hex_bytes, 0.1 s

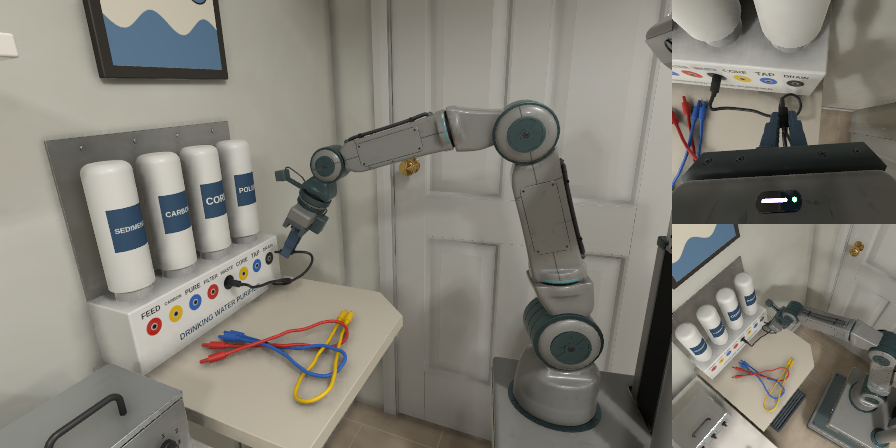R -126 316 851, -49 86 16, 30 -1 95, 12. Base. Camera 424, -2 29 96, 100 6 0

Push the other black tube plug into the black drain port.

8178348787AB80388BF16800800800
